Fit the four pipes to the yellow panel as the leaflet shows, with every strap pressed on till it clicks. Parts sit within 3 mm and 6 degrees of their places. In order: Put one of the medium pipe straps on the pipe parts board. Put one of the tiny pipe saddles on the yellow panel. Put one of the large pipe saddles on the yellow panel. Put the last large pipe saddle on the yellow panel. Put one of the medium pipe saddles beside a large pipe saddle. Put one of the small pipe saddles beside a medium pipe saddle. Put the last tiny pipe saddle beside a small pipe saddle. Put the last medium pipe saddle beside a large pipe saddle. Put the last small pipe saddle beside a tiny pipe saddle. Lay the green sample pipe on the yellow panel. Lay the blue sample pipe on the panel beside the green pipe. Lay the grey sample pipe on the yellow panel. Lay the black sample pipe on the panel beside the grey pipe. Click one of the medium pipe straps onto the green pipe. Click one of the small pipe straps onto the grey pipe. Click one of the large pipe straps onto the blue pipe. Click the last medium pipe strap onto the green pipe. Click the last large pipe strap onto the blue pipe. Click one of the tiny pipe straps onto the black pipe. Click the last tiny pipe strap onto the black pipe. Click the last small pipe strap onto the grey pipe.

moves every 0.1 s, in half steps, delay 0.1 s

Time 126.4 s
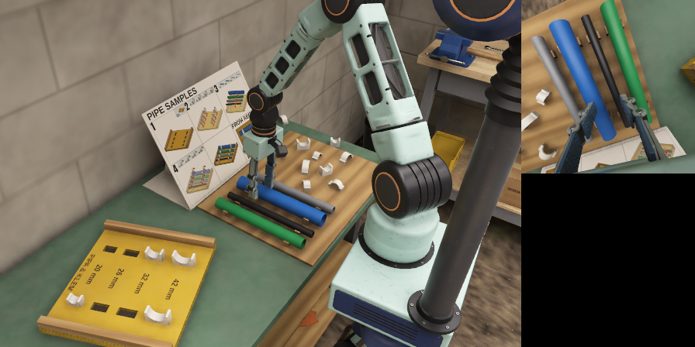C538 R505715515499600500433499426053e543574480

R590500568500520500500
R589500570500520500500
R588502568500518500500
R589502570500518498500
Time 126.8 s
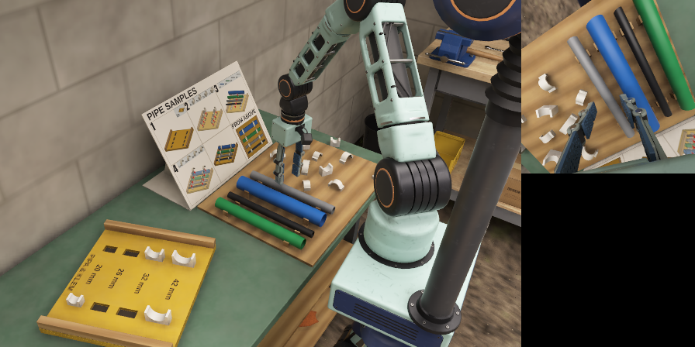C538 R524715531499600499422499437053e554575486

R588502568500520498500
R586504566500520498500
R583506563502518500500
R568510554502514500500
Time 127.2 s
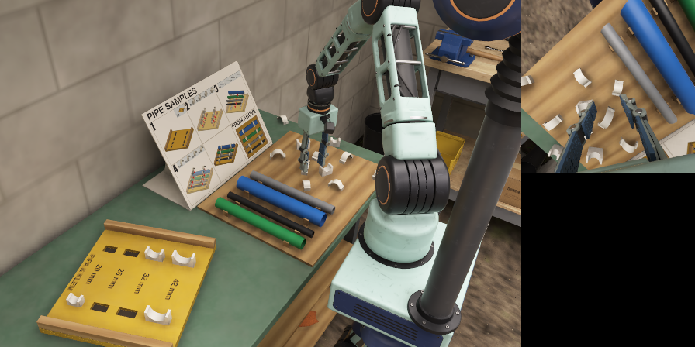C538 R543716546499600499414499449053e563579491

R553512544502512498500
R534512526500508498500
R514506511
hold
